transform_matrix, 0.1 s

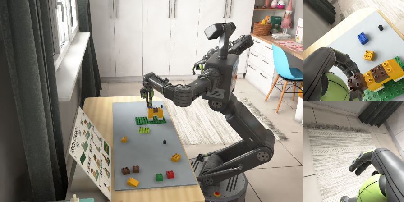R 300 -556 90, 0 2 -100, 97 -24 0, 50, tips 15 14 124, 24 79 125, 6 79 126, -10 40 66, -21 39 60. L 391 275 141, -3 0 -100, -56 83 1, 26, tips 15 -26 124, 24 -66 125, 6 -66 125, -10 -43 56, -22 -42 51. Base. Camera -280 1856 911, 35 -84 -40, -92 -39 1
right matrix: 0.243 0.970 0.001 0.300 0.970 -0.243 0.021 -0.556 0.020 -0.004 -1.000 0.090; gripper: 0.050; thumb: 0.015 0.014 0.124; index: 0.024 0.079 0.125; middle: 0.006 0.079 0.126; ring: -0.010 0.040 0.066; little: -0.021 0.039 0.060
left matrix: -0.827 -0.562 -0.027 0.391 -0.562 0.827 -0.001 0.275 0.023 0.015 -1.000 0.141; gripper: 0.026; thumb: 0.015 -0.026 0.124; index: 0.024 -0.066 0.125; middle: 0.006 -0.066 0.125; ring: -0.010 -0.043 0.056; little: -0.022 -0.042 0.051
base: 0.000 0.000 0.000

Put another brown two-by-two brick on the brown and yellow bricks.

right matrix: 0.243 0.970 0.002 0.300 0.970 -0.243 0.021 -0.557 0.020 -0.004 -1.000 0.090; gripper: 0.049; thumb: 0.015 0.015 0.124
left matrix: -0.835 -0.549 -0.030 0.391 -0.549 0.836 -0.002 0.257 0.026 0.015 -1.000 0.122; gripper: 0.011; thumb: 0.017 -0.050 0.116; index: 0.022 -0.054 0.121; middle: 0.006 -0.054 0.120; little: -0.021 -0.041 0.051
